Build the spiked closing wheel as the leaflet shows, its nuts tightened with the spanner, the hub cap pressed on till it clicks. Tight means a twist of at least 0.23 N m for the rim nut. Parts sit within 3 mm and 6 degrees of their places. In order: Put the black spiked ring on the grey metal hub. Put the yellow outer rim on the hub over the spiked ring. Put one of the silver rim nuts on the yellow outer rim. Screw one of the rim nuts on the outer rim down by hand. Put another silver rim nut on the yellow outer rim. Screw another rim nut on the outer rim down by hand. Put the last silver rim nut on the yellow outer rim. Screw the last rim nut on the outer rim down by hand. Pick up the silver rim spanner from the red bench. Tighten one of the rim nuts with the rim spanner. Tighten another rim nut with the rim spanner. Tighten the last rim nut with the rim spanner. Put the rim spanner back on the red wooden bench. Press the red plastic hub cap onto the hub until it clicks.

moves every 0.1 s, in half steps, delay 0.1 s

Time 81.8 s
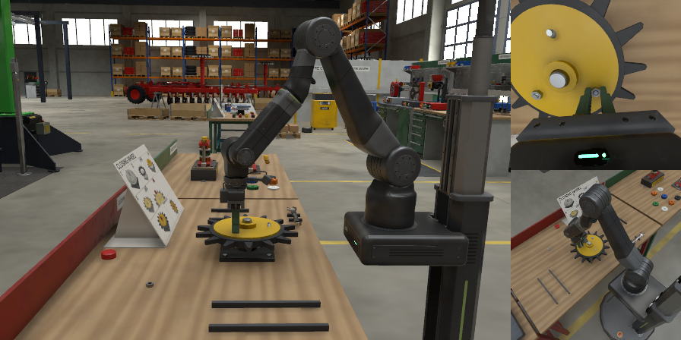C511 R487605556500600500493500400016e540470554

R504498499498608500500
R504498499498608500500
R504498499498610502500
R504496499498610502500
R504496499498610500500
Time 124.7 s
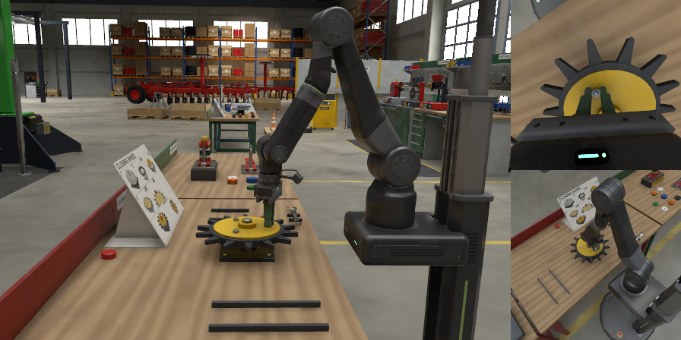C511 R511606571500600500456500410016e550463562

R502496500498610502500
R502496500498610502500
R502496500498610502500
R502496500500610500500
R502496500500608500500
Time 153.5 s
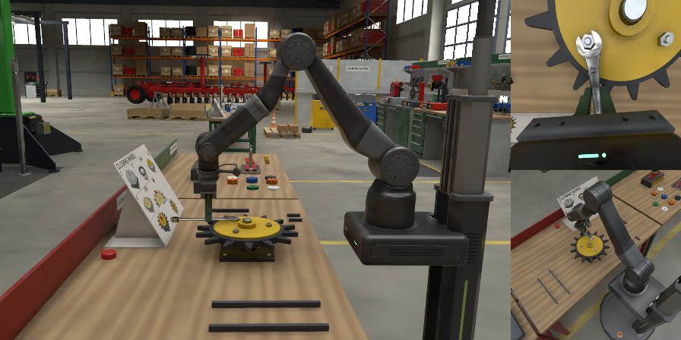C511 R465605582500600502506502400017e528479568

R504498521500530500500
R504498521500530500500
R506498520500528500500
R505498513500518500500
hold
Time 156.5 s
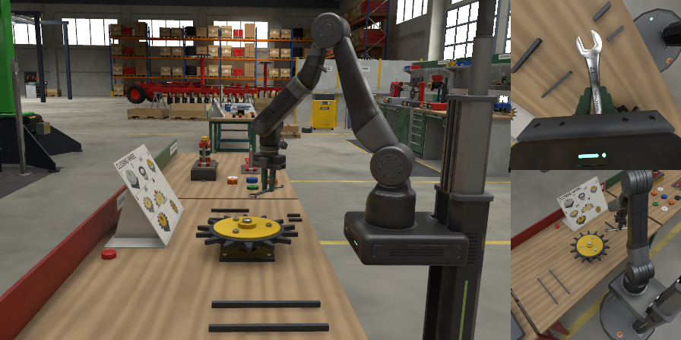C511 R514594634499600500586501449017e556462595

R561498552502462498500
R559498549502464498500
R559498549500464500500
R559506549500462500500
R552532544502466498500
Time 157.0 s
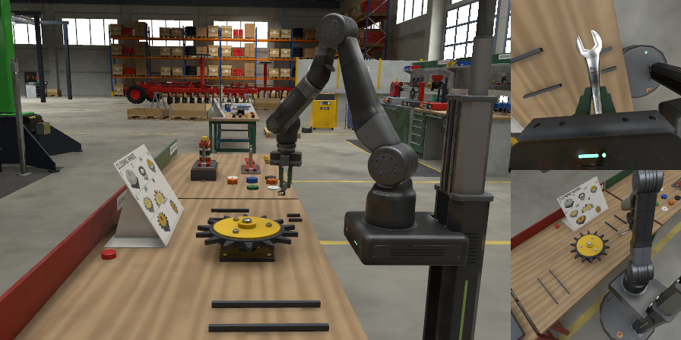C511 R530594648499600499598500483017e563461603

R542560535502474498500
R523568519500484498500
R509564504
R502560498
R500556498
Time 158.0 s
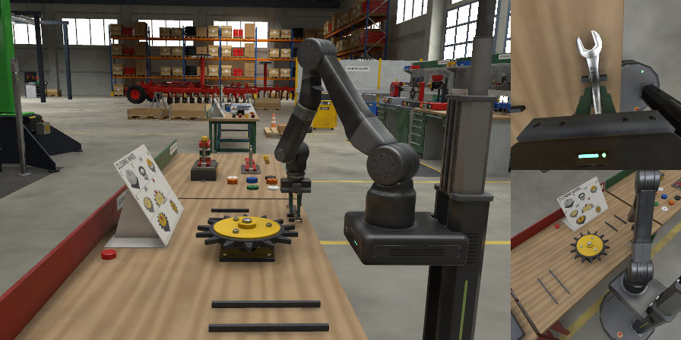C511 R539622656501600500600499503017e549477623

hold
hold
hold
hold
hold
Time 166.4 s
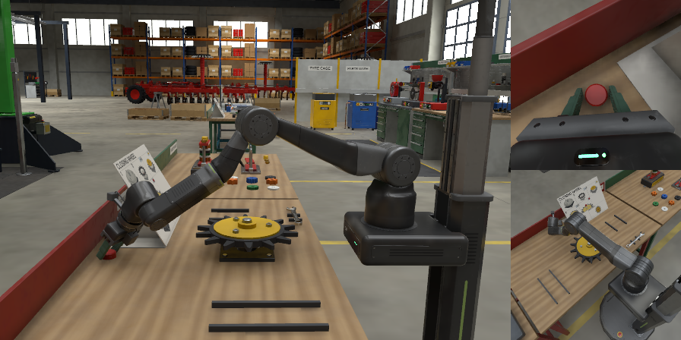C511 R393624558446580527544500590041e501527548

hold
hold
hold
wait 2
R504476501
R504450501
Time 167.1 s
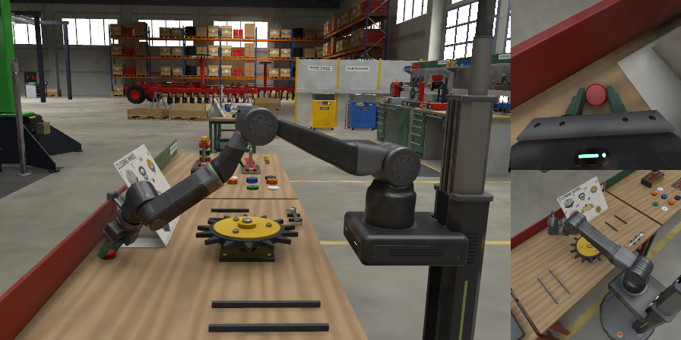C511 R393624559446580527544500590041e501527549

R510424500
R520410502
R540406506500502500500
R557414510
R575432512500504500500
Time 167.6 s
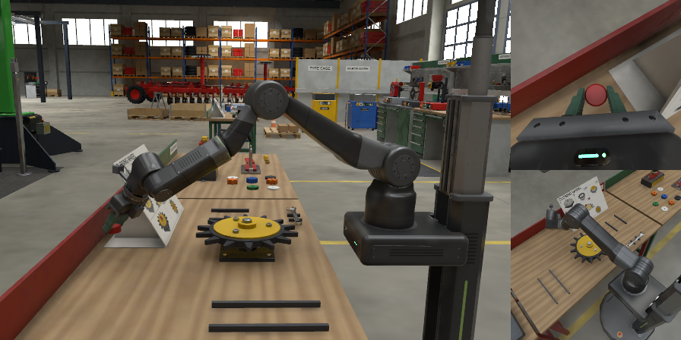C511 R399602559445579527544500590041e507510549

R589452513
R598472512500504498500
R603486514498504498500
R605496514498504500500
R605500516500504500500
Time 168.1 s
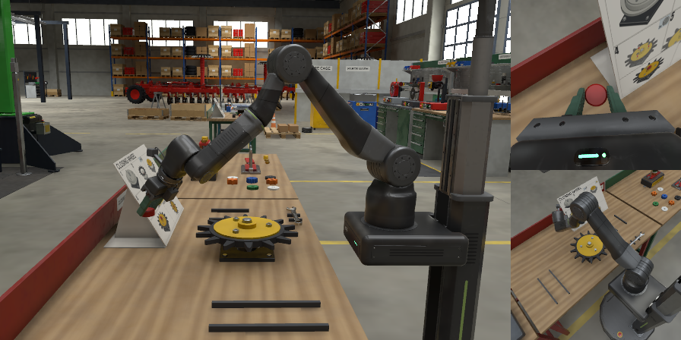C511 R424593562447580528547500588041e522487553

R605502516500506498500
R605500514
R605500514500504500500
R605502516500504500500
R603502514498504498500
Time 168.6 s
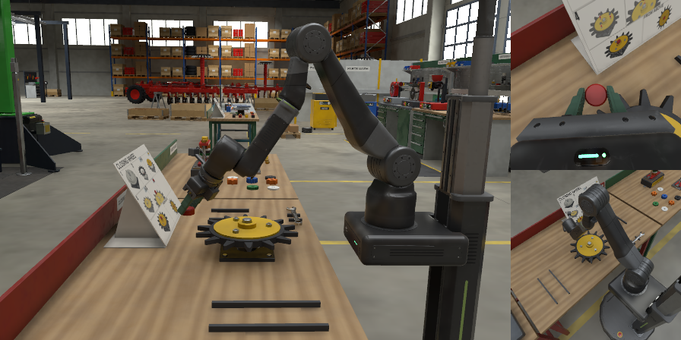C511 R452593566448579531551500586041e535474557

R603500514498504498500
R605500516500504500500
R605502516500504500500
R599502515500504500500
R589500513500504498500
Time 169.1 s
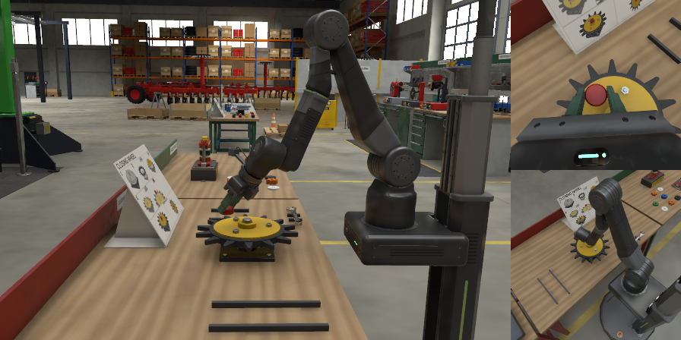C511 R481593570449580532554500584041e546465562

R566504508500504498500
R542508505
R520506504
hold
hold
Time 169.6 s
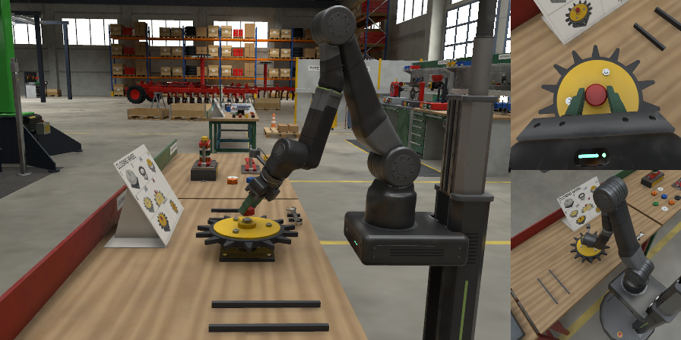C511 R494594572450580534555499583041e551462563

hold
hold
hold
R500500500
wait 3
R502510500
R502522498
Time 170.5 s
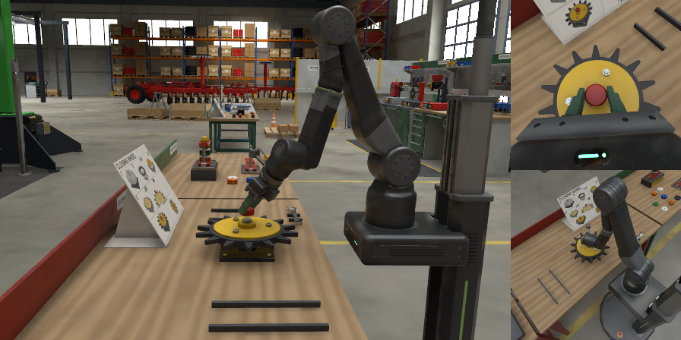C511 R493594572450580534555499583041e551462563

R502524498
R502518500
R502514502
R502514500498500500500
R502510498
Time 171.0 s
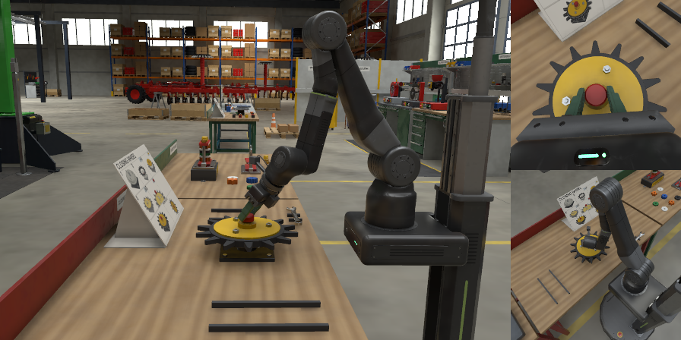C511 R493600572450580534555499583041e545466563

R502512498
hold
R502510498
R502502498
R502494498
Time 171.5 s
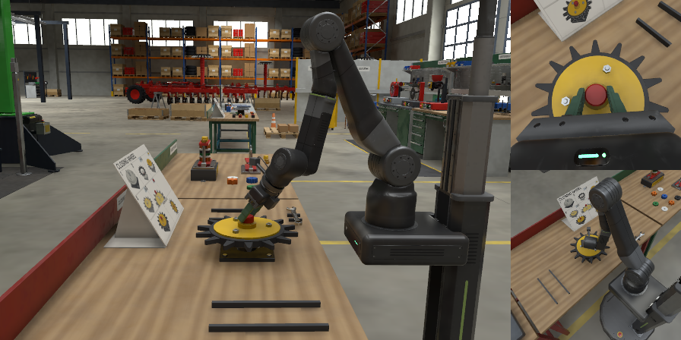C511 R493600572449579534555500583041e544466564

R502492498
hold
hold
R502494498
R502496498500500500522
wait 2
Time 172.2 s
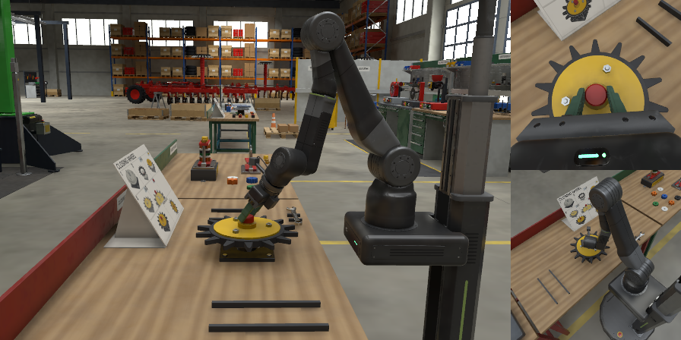C511 R493600572450580534555500583041e545466564

hold
hold
R504500501
R502498500
R504478501
R508454500
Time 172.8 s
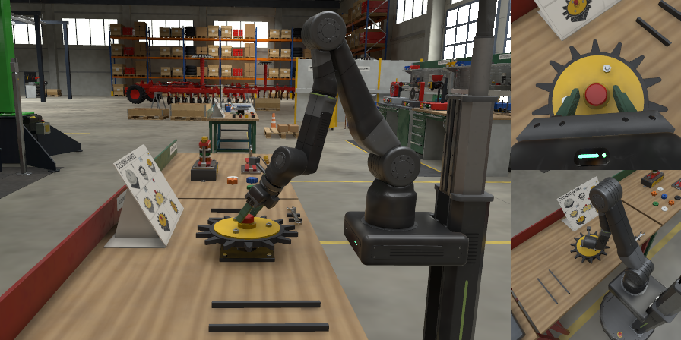C511 R493599572450580534555500583063e545465564

R524432501
R543418501
R555420501
R557430502
R545448501
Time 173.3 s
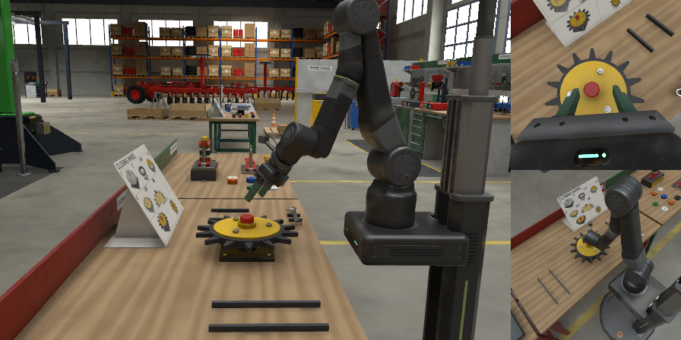C511 R501582572450580533555500583063e570454564

R531466500
R514484501
hold
R500500500
hold
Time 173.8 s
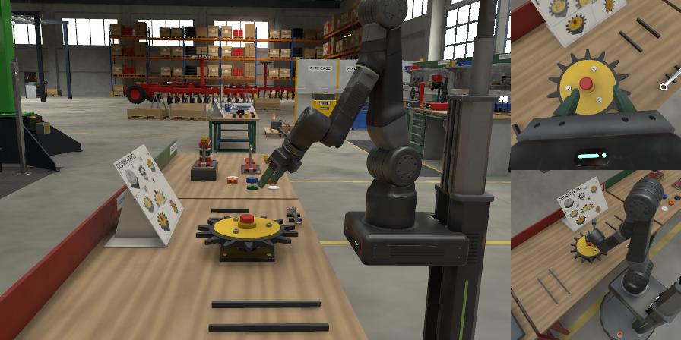C511 R509574572450580533555500583063e585451566

hold
hold
hold
hold
hold
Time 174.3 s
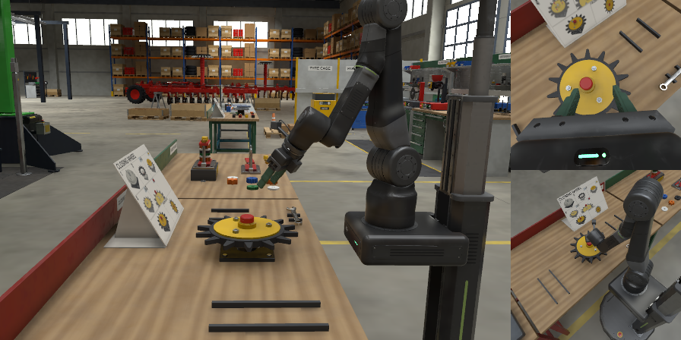C511 R508574572450580534555500583063e584451566

hold
hold
hold
hold
hold
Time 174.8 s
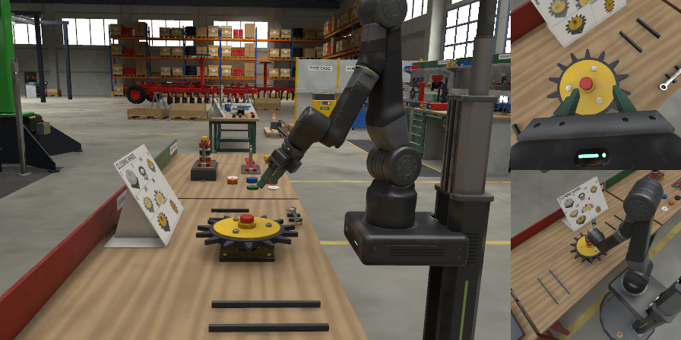C511 R508574572450580534555500583063e584451566

done
